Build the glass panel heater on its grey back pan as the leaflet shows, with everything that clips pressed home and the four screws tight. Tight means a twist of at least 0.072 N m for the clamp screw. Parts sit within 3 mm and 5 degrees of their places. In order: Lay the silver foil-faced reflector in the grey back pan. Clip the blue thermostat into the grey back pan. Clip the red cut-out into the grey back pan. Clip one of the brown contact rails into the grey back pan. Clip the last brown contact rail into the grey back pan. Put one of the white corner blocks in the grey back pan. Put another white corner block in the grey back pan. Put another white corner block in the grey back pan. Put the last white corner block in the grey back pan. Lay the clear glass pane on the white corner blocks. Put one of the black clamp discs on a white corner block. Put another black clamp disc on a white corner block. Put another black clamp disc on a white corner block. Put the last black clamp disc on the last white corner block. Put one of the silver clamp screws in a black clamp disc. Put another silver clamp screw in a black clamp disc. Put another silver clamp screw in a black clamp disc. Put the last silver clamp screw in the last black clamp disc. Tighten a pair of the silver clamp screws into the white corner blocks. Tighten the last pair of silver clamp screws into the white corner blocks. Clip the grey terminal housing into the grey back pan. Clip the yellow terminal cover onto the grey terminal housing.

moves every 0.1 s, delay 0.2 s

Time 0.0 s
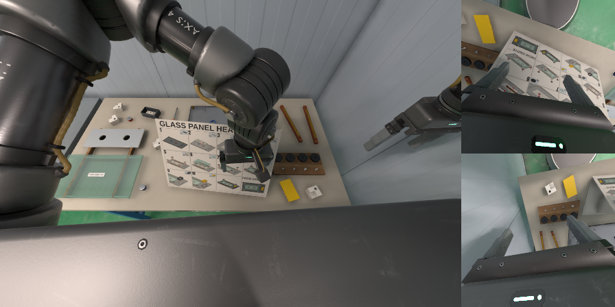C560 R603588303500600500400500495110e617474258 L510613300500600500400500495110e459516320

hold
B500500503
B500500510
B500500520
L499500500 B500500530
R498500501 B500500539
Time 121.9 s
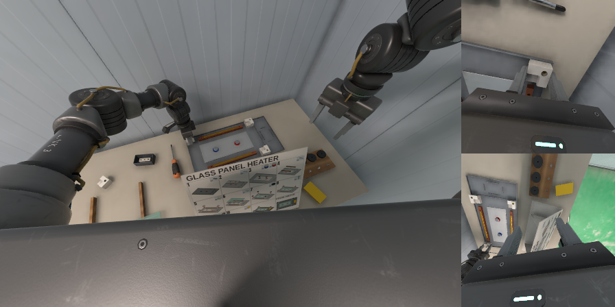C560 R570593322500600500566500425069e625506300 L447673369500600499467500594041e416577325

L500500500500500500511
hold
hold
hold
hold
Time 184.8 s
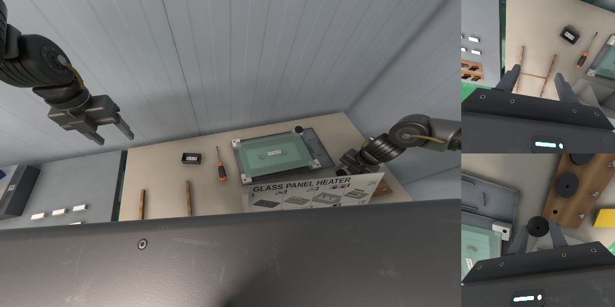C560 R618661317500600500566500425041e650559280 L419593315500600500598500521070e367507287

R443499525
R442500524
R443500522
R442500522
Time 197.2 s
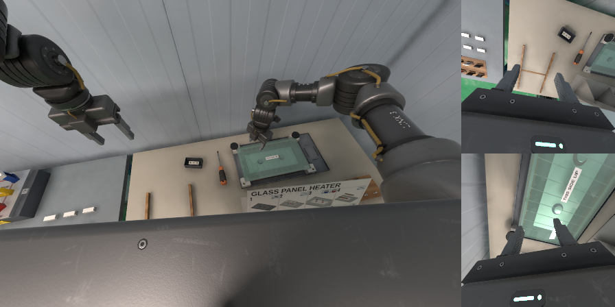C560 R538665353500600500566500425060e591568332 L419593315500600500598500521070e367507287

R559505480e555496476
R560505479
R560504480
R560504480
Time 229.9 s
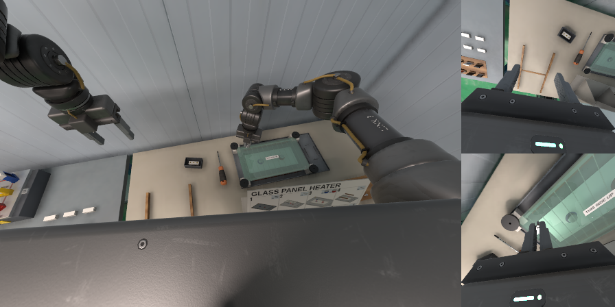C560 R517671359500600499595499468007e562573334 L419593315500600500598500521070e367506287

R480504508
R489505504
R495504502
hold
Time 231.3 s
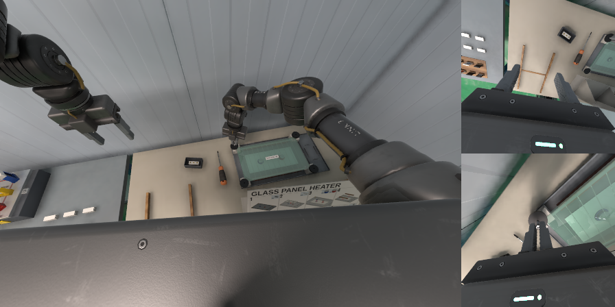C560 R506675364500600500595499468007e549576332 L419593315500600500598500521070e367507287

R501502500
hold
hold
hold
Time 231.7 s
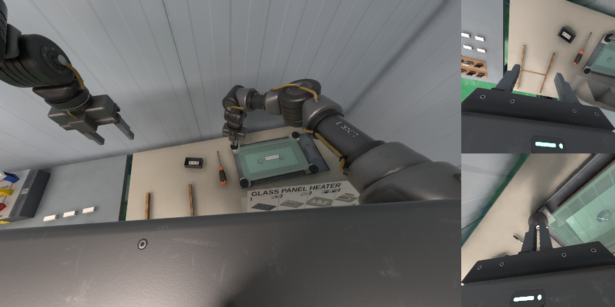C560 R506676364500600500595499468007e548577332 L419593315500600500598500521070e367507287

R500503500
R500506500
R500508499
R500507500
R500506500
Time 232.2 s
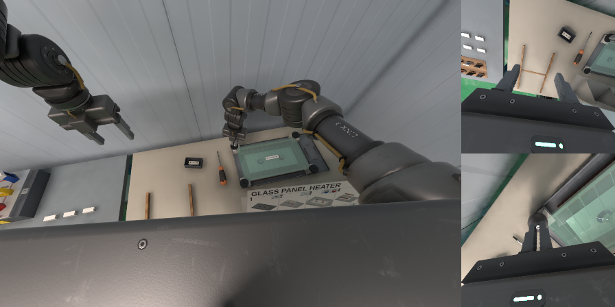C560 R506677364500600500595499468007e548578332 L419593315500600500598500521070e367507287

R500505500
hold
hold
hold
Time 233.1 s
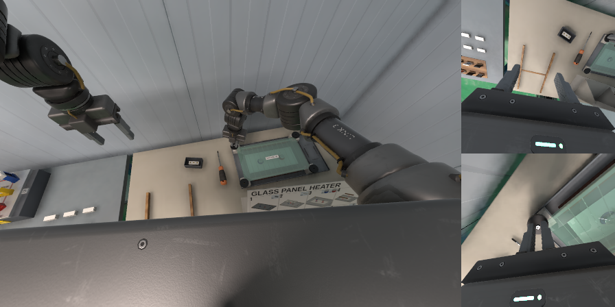C560 R506680364500600500595499468018e547580331 L419593315500600500598500521070e367507287

R500497500
R500494500500500500506
R500490500
R501488500
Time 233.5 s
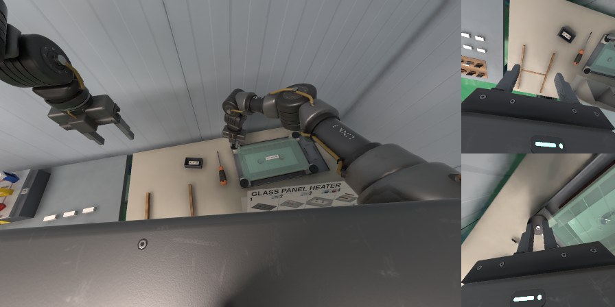C560 R506679364500600500595499468024e547579331 L419593315500600500598500521070e367507287

R501489500
R501492500
hold
hold
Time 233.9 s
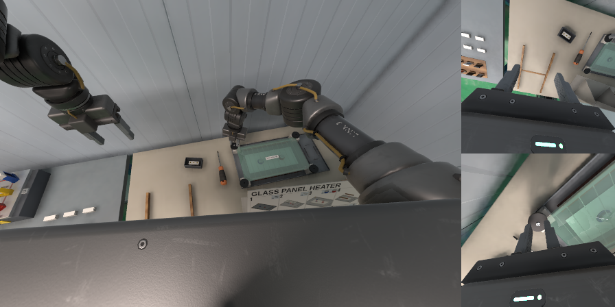C560 R506675364500600500595500468024e549577332 L419593315500600500598500521070e367507287

hold
hold
B492500500
B478500500
B461500500
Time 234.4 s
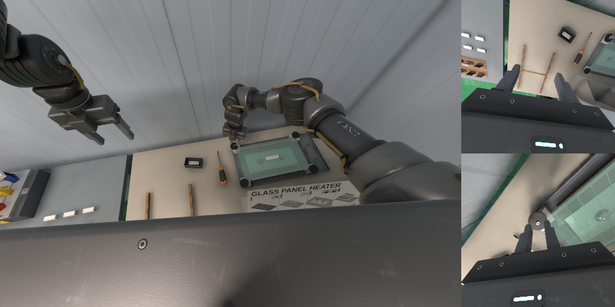C560 R506675364500600500595499468024e549577332 L419593315500600500598500521070e367506286

B449500499
B442500499
B441500499
B444500500
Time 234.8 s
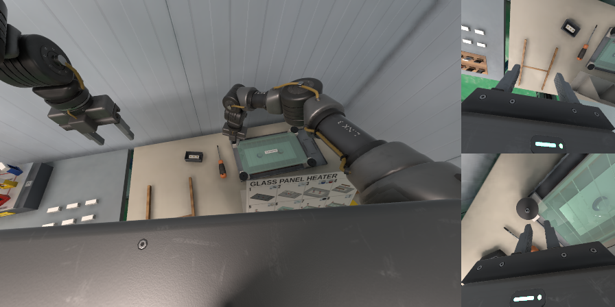C561 R506675362501600499595499468024e550576327 L419594314500600499598500521070e368506281

B454500500
B469500500
B485500499
B497500493
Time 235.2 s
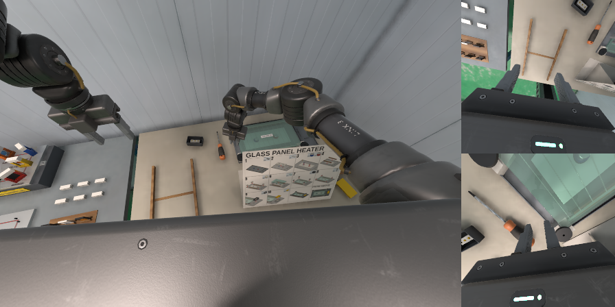C560 R506674365500600500595500468024e549577334 L419593316500600500598500521070e367507288

B501500479
B500500461
R503499500 L503499500 B500500445
B500500435
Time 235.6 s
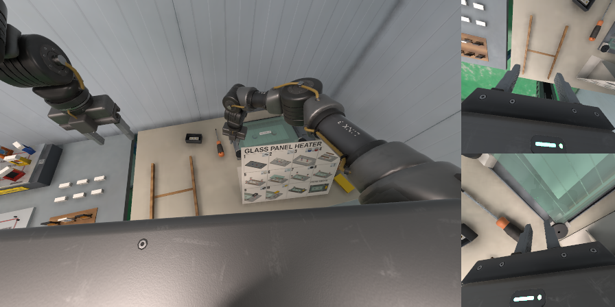C560 R506675364501600500595499468024e552577331 L419594315500600500598500521070e369507289

B500500431
R501501500 L502500501 B499500431
B500500438
B500500451
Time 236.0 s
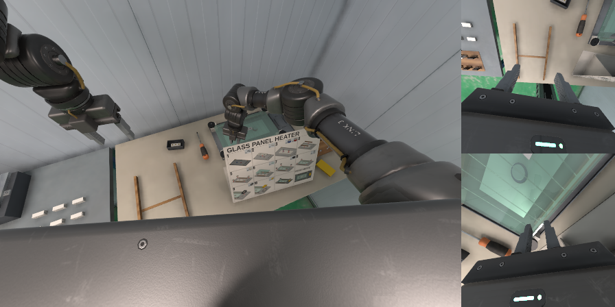C560 R506674364500600500595499468024e551576331 L419593315500600500598500521070e369506291

B500500467
R498499499 L498500498 B500500484
R497499499 L497500497 B507500501
R497499499 L497500498 B519500514
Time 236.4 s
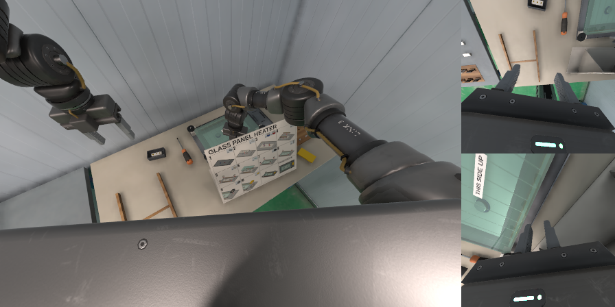C560 R506675364500600499595500468024e549576332 L419593315500600499598500521070e367506288

B534501525
L498502506 B547501533
R499504506 B556502537
B558502538
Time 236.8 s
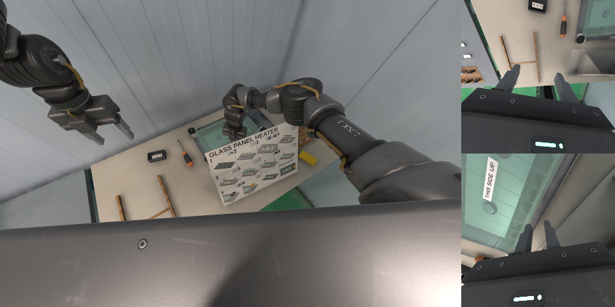C560 R506674365500600500595500468024e547577339 L419593316500600500598500521070e366507291

B558502540
R499498497 B552502535
B543501529
B531501521
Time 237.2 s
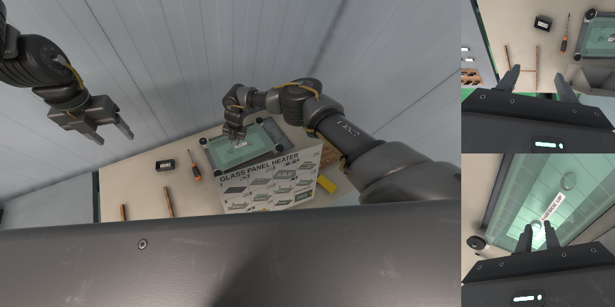C561 R506675364500600499595499468024e547576334 L419594315500600499598500521070e366506287

B515500510
R503499498
L503498495
R502497496 L502498495
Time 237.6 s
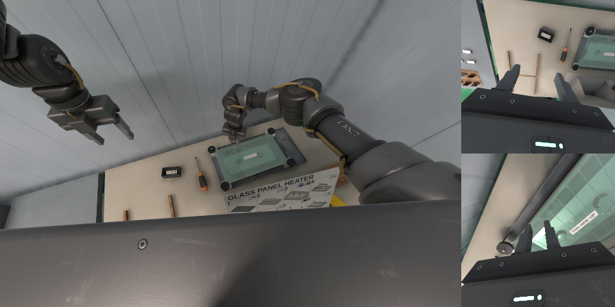C561 R506675363501600499595499468024e549576330 L419594315500600499598500521070e368506285

R500499499
hold
hold
hold
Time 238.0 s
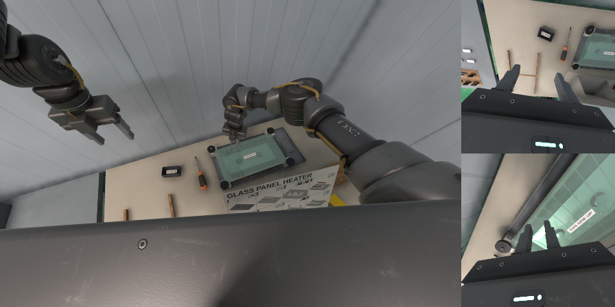C560 R506674365500600500595500468024e549577333 L419593315500600500598500521070e367507288

hold
hold
hold
R502500500
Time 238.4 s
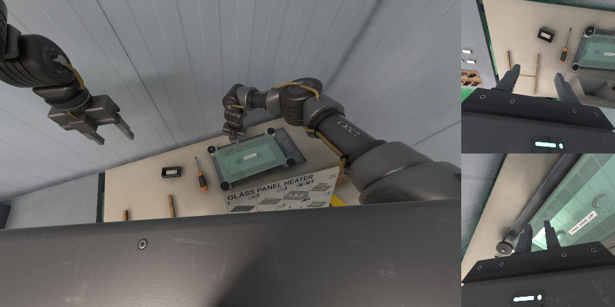C560 R506674364500600500595499468024e549577333 L419593315500600500598500521070e367507287

R506500499
R514500496
R523499492500499500500
R534499488
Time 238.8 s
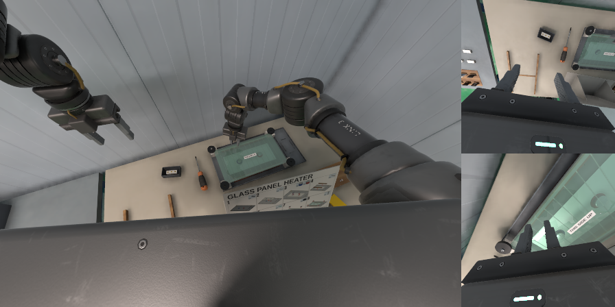C560 R507674363501600499595499468024e552576333 L419594315500600500598500521070e367507287

R543498485500498500500
R551499482
R555498480500498500500
R557498479
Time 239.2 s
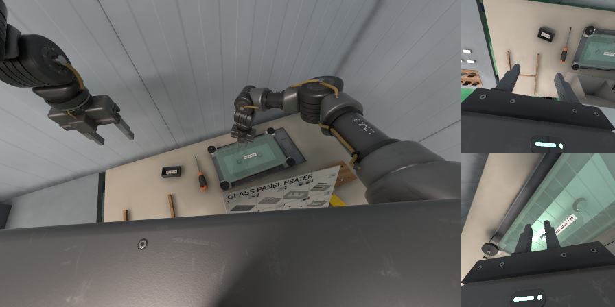C560 R520674359501600500595499470024e570576334 L419593315500600500598500521070e367507287

R558498479500498500500
R559498479499498500500
R559498479499498500500e556491483
R558498479499498500500e554491480
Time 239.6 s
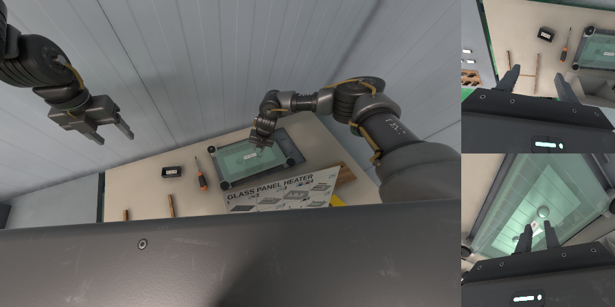C560 R542673351500600500596500472024e593574329 L419593315500600500598500521070e367507287

R558498479500498500500e553490477
R558499479500498500500
R558498480
R558498479500498500500
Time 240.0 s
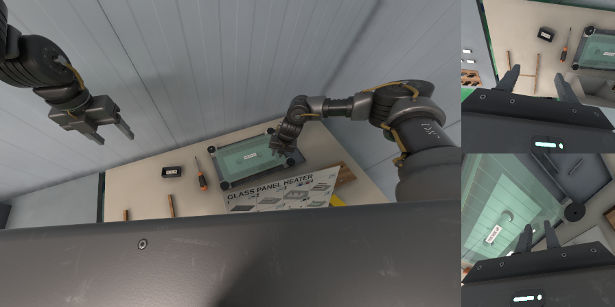C560 R564673342500600500597500474024e614571320 L419593315500600500598500521070e367507287

R558498479
R559498479500498500500
R558498479499498500500
R557498479500498500500e536489460
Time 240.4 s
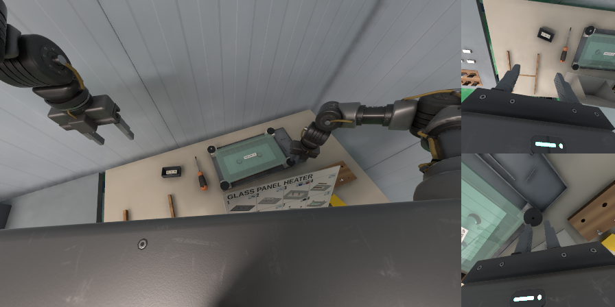C560 R586672334500600500597500477024e632568307 L419593315500600500598500521070e367507287

R557498479500498500500e532489460
R558498480500498500500e530487459
R557498480
R555499480500499500500
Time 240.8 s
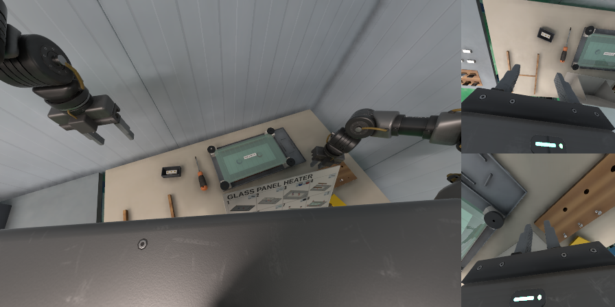C560 R608671326500600500598500479024e644563291 L419593315500600500598500521070e367507287

R551501482500498500500
R543505484
R535508488
R525513491
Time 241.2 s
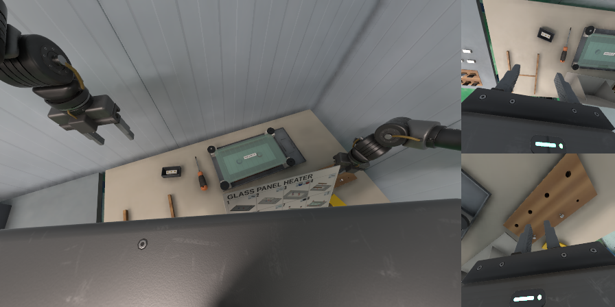C560 R628671319500600500598500482024e651561277 L419593315500600500598500521070e367507287

R518517494
R510519496500499500500
R505517498
R502513499
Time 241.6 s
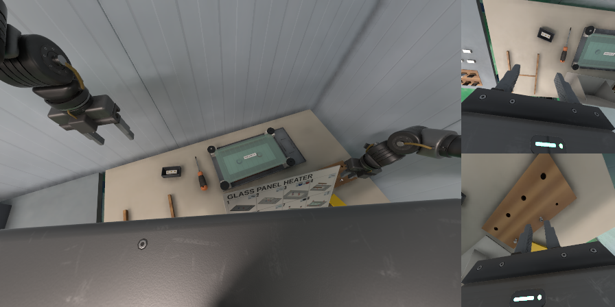C560 R638677315500600499598500482024e652563275 L419593315500600500598500521070e367507287

R501508500
hold
hold
hold
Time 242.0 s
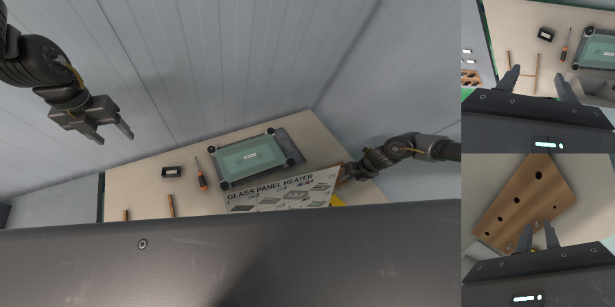C560 R639681315500600499598500483024e651565277 L419593315500600500598500521070e367507287

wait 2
R498500499
R497502498
R497504498
R498506499
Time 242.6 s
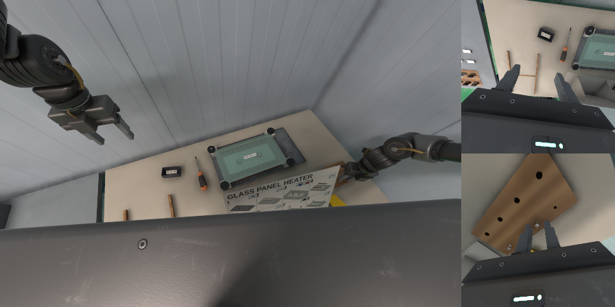C560 R638681314500600500598500483024e651565277 L419593315500600500598500521070e367507287

R499507500
R500506500
hold
hold
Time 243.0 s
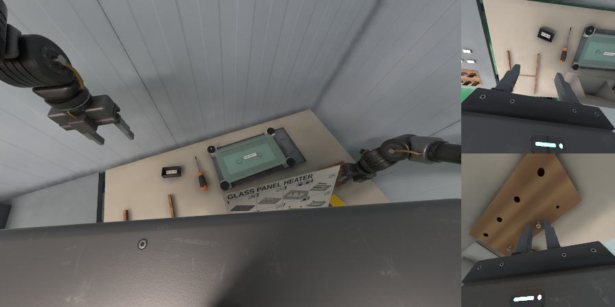C560 R637684314500600500598500483024e650566278 L419593315500600500598500521070e367507287

R500500500
R500500500501500499475
hold
hold
hold
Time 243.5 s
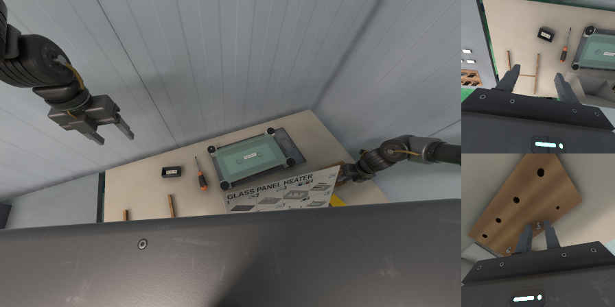C560 R638684314500600500598500483015e650566277 L419593315500600500598500521070e367507287

hold
hold
hold
hold
